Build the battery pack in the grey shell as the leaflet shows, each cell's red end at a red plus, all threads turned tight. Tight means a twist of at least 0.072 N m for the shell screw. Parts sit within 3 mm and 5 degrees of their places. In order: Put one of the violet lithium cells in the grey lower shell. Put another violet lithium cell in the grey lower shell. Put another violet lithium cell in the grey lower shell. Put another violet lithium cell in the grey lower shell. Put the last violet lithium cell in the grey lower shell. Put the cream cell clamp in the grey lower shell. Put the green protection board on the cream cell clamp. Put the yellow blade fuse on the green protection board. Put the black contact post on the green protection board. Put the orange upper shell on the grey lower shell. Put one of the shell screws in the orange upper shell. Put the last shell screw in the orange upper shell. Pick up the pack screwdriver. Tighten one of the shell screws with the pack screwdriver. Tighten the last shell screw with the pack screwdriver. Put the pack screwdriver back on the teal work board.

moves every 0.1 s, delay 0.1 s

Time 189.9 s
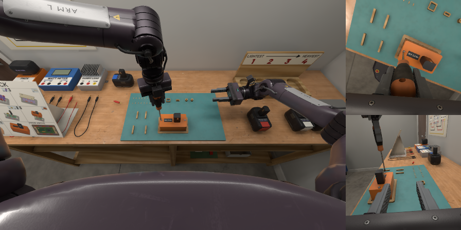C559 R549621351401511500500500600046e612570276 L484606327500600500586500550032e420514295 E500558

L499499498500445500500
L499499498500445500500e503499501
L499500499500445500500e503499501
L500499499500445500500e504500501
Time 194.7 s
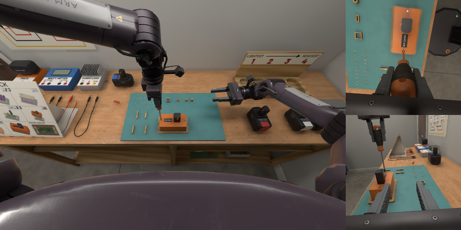C559 R549621351401511500500500600046e612570276 L484606327500600500522499402032e423507292 E500558

L499499499500445500500
L498499498500445500500e498511506
L498500498500445501500
L499500497500445500500
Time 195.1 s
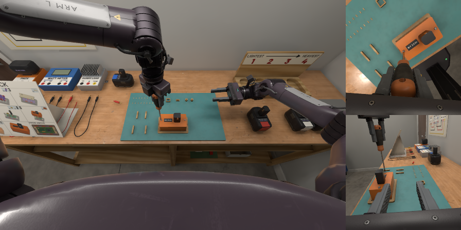C559 R549621351401511500500500600046e612570276 L484606327500600500587500451032e421512294 E500558

L500499498500445500500e499508504
L499499498500445500500e503500501
L499499498500445500500
L500499498500445500500e503500501
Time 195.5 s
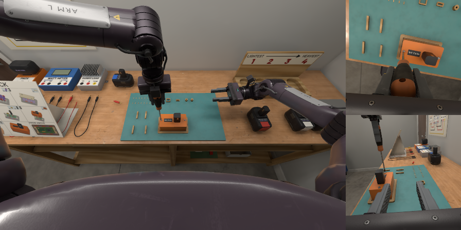C559 R549621351401511500500500600046e612570276 L484606327500600500595500532032e419514295 E500558

L499500499500445500500
L499499499500445500500e504500501
L499499498500445500500e505499501
L499499498500445500500e503501502
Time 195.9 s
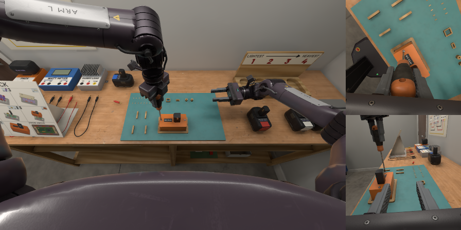C559 R549621351401511500500500600046e612570276 L484606327500600500540500592032e420514295 E500558

L499500498500445500500e503500501
L499500499500445500500
L500499499500445500500e504500501
L499499499500445500500e503499501
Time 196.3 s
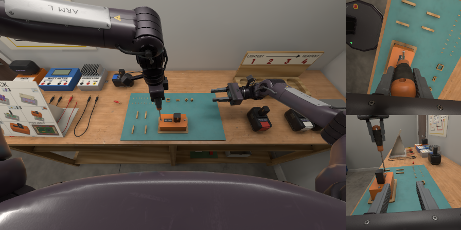C559 R549621351401511500500500600046e612570276 L484606327500600500459500591032e420514295 E500558

L499499499500447500500
L499502499500460499500
L499505500500477499500
L499504499
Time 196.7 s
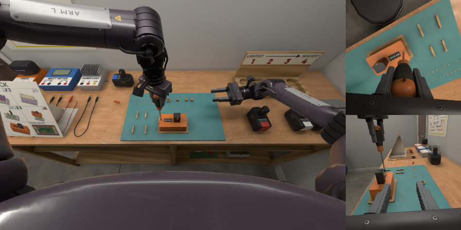C559 R549621351401511500500500600046e612570276 L484607327500600500411500546032e419518296 E500558

L499501498500505500500e505497500
L499501498500526500500e506492498
L499501498500544500500
L499501498500552500500
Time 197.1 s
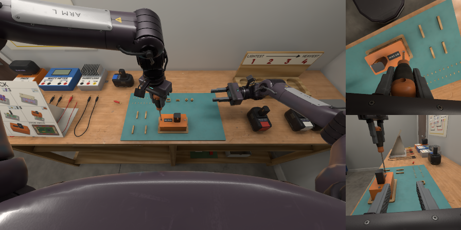C559 R549621351401511500500500600046e612570276 L484607327500600500423500563032e420515295 E500558

L499501498500553500500
L498501498500554500500
L498501498500554500500
L498501498500554500500
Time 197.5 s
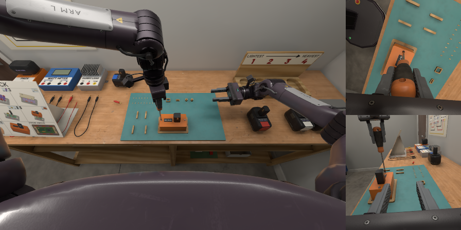C559 R549621351401511500500500600046e612570276 L484607327500600500490500600032e421511294 E500558

L498501498500554500500e508489496
L498501498500553500500
L498501498500553500500
L498501498500553500500e511489496
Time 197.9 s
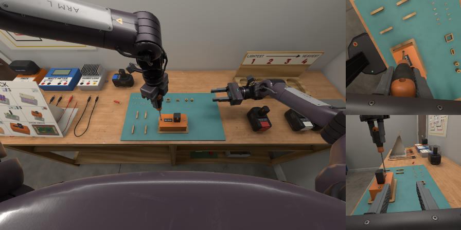C559 R549621351401511500500500600046e612570276 L484607327500600500564500577032e424507292 E500558

L498501498500554500500
L499501498500554500500
L499501498500553500500
L499501499500553500500e507496499
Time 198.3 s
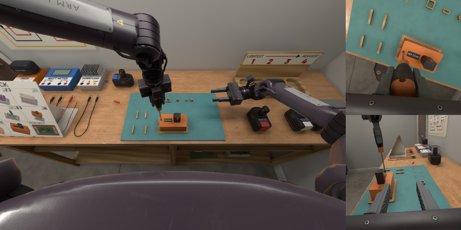C559 R549622351401511500500500600046e612570276 L484608327500600500600500507032e427502289 E500558

L498501499500553500500e503502502
L498501499500553500500e503502502
L498501499500553500500e503502502
L499501499500553500500e504501502
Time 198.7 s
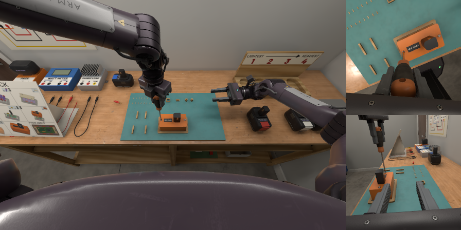C559 R549621351401511500500500600046e612570276 L484607328500600500575500434032e427501289 E500558

L499501499500553500500e502503503
L499501498501553500500
L499501498501554500500e503500501
L499501499500554500500e501504504
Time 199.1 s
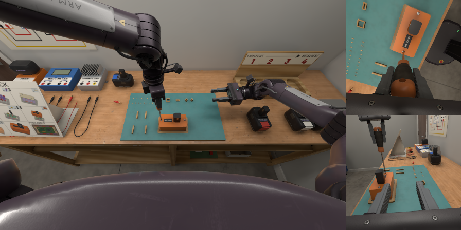C559 R549621351401511500500500600046e612570276 L484607327500600500507500400032e428501289 E500558

L499501499500551500500
L499501499500532500500
L499501498500513500500
hold
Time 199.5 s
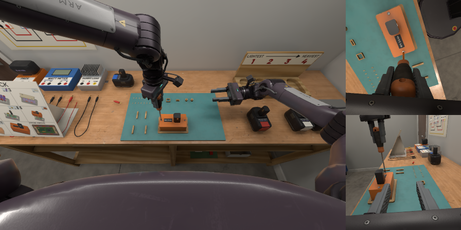C559 R549622351401511500500500600046e612570276 L484608328500600500453500412032e429501289 E500558

hold
L498501499500497500500
L498501499500492500500
L499500499500493500500
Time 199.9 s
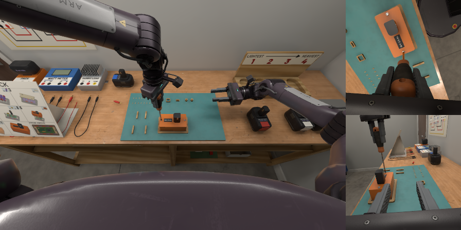C559 R549622351401511500500500600046e612570276 L484608328500600500455500411032e428501289 E500558

L499498498
L499496498
L499492498
L499486498
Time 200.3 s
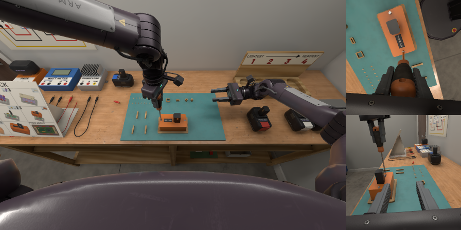C559 R549622351401511500500500600046e612570276 L484607327500600500459500409032e428500288 E500558

L499479499
L499469500500497499500
L502462502500494498500
L509473508500493494500
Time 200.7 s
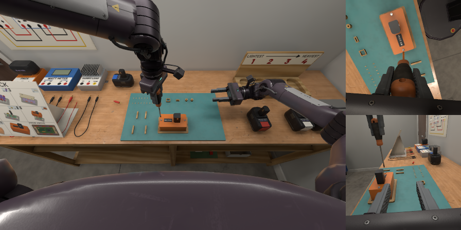C559 R549622351401511500500500600046e612570276 L484596328501600500462500408032e426496283 E500558

L517489514500493489500
L520500517499493486500
L521502519499493485500
L521503518499493485500
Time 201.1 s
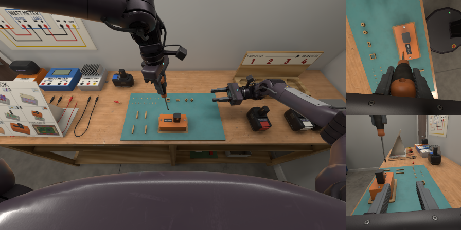C559 R549622351401511500500500600046e612570276 L492591334518598500473504404032e422501287 E500558

L521504516499493485500
L521506515498494485500
L521508514498494485500
L522509514498494484500
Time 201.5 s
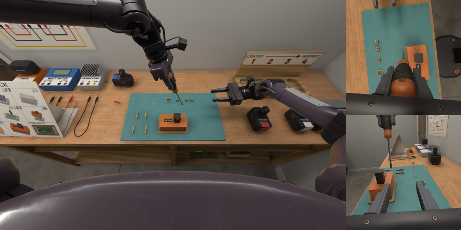C559 R549621351401511500500500600046e612570276 L502594342539592499483506402032e418511292 E500558

L522511513497493483500
L522514510497494483500
L522516508496494482500
L521517507496495483500
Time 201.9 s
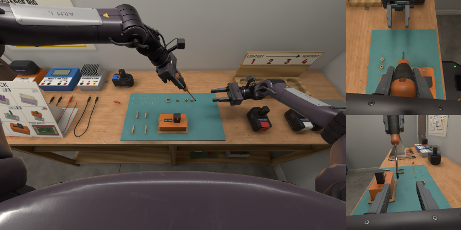C559 R549622351401511500500500600046e612570276 L512600348560580500494504400032e414526297 E500558

L519519506496495484500
L516519504498497487500
L513518502500499489500
L509520500500500490500
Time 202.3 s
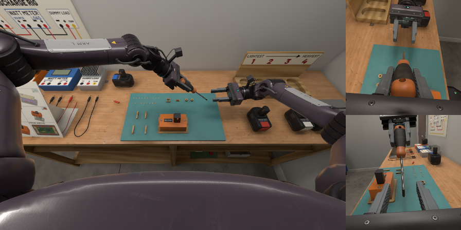C559 R549622351401511500500500600046e612570275 L521608351576565500500500400032e413539300 E500558

L506523499500500491500
L504522498500500493500
L502519498500499494500
L501511498
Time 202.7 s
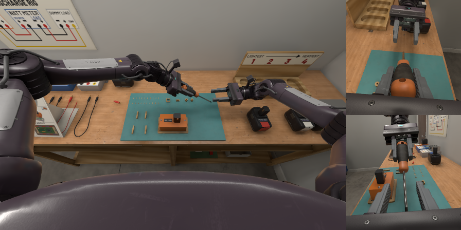C559 R549622351401511500500500600046e612570275 L524618351583555500500499400032e413550300 E500558

hold
hold
hold
R488500499
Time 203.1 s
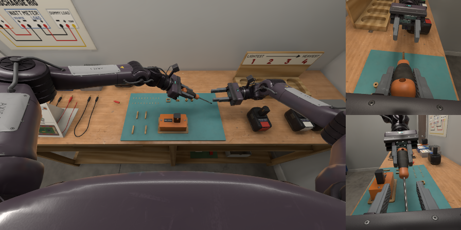C559 R549622351401511500500500600046e612570276 L524620351584554501501500400032e413551300 E500558

R477502499
R468503499 L498499499
R466503499500500501500 L498499499500500499500
R472503498
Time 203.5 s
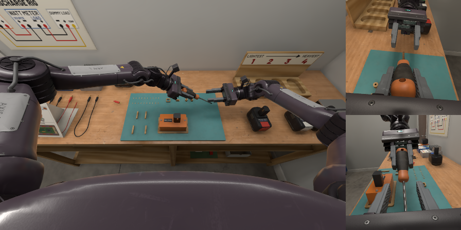C559 R539623351401511500500500600046e610574276 L524620351584554501501499400032e413551300 E500558

R479502498500500500500
R485501499
R487500499
R492499498
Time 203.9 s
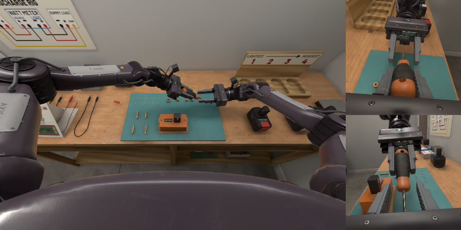C559 R531624351401511500500500600046e608576277 L524620351585553501501499400032e413551300 E500558

R496499498
hold
R499499498500500500472
hold
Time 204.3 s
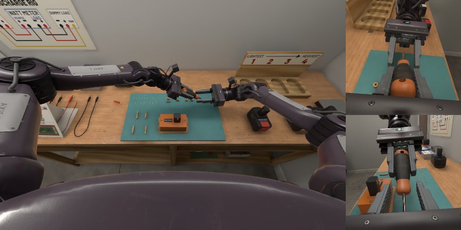C559 R529624351401511500500500600046e608577277 L524620351585553501501499400032e413551300 E500558

hold
R499499499
hold
hold
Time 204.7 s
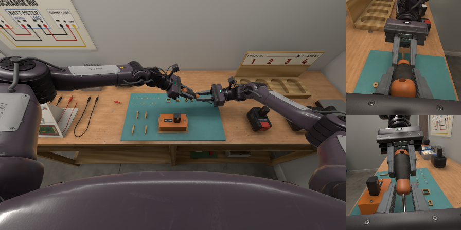C559 R529624351401511500500500600027e608577277 L524620351585553501501499400032e413551300 E500558

hold
hold
L499499499501500500519
hold
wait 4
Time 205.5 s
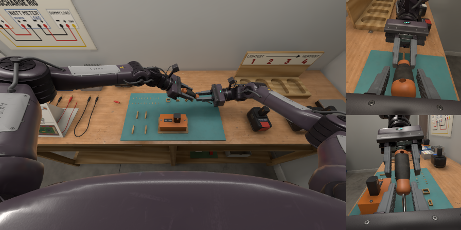C559 R529624351401511500500500600027e608577277 L524620351585553501501500400051e413551300 E500558

L495496498
L487491498
L476485499
L465479499
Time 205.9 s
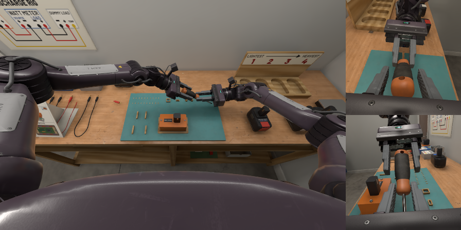C559 R529624351401511500500500600027e608577277 L520618351585553501501500400051e408549298 E500558

L457474498e474482484
L454471498e475480482
R500501499500500498500 L455471498
R502506499500500496500 L457473498
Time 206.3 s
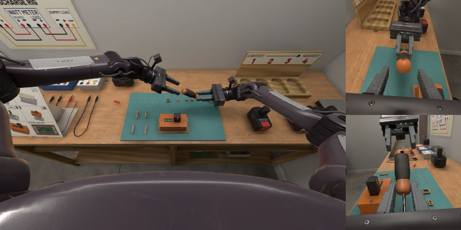C559 R529624351401511500500500600027e608576277 L502606351585553502502500400051e396540289 E500558

R503514500500500493500 L464478498
R504521501500500489500 L475483499
R506526501500500485500 L486490499
R508529502501501483500 L494496499
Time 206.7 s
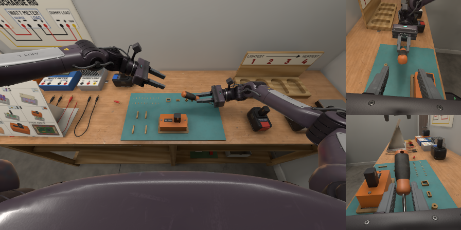C559 R531632352403524499500500600027e608573280 L489598351585553501501500400051e390537283 E500558

R509530502501501483500 L499499499
R508530501500500483500
R506527500500500484500
R504523500501501487500
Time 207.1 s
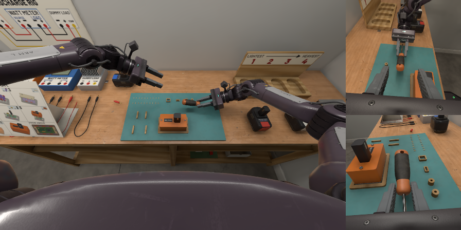C559 R534645353412548500500500600027e605571283 L488598351585553501501500400051e389537283 E500558

R502518499500501491500
R500512499500500496500
R500509499
R500507498
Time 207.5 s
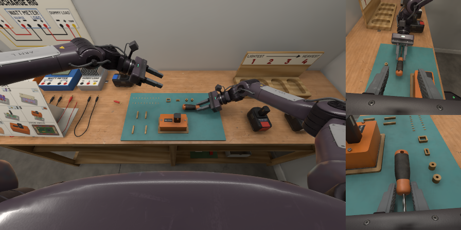C559 R536653353418557501501500600027e604571284 L488598351585553501501500400051e390537283 E500558

R500504498
hold
hold
hold
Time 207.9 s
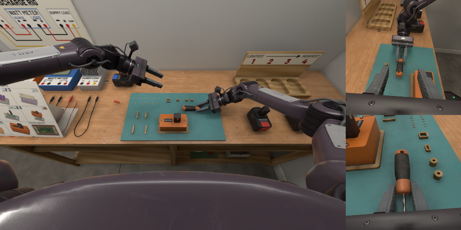C559 R536655353418557501501499600027e603572284 L488598351585553501501500400051e390537283 E500558

hold
hold
R500499498
hold
hold
R500499499500500500518
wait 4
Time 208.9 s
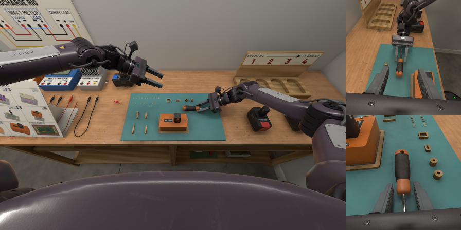C559 R536655353418557501501500600045e603572285 L488598351585553501501500400051e390537283 E500558

hold
R500498498
R500491498
R501483499
R504477499
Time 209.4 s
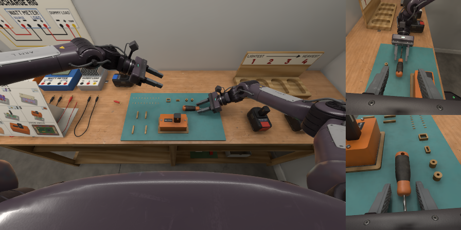C559 R536651353418557501501499600045e605570284 L488598351585553501501500400051e390537283 E500558

R509474498
R515468498
R520462498
R522460498
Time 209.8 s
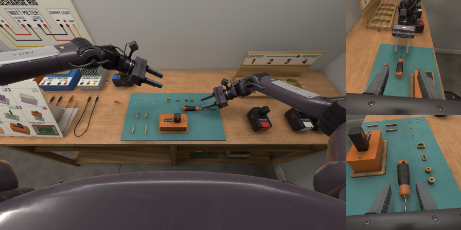C559 R542637353418557501501499600045e611563280 L488598351585553501501500400051e390537283 E500558

R521463498e508486495
R516472498
R510481499
R505491499
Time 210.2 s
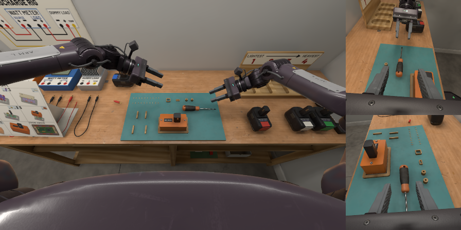C559 R550625353418557501501499600045e614558277 L488597351585553501501500400051e389537283 E500558

hold
hold
hold
hold
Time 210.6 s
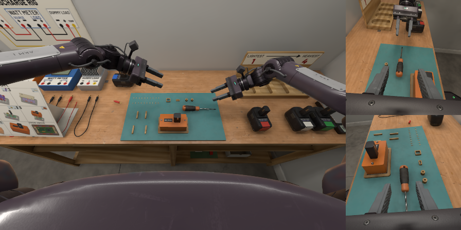C559 R550624353418557501501500600045e615558277 L488597351585553501501500400051e389537283 E500558

hold
hold
hold
hold
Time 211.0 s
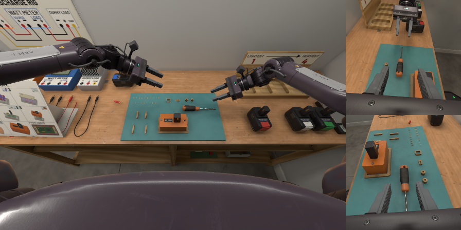C559 R550624353418557501501500600045e615558277 L488597351585553501501500400051e389537283 E500558

done
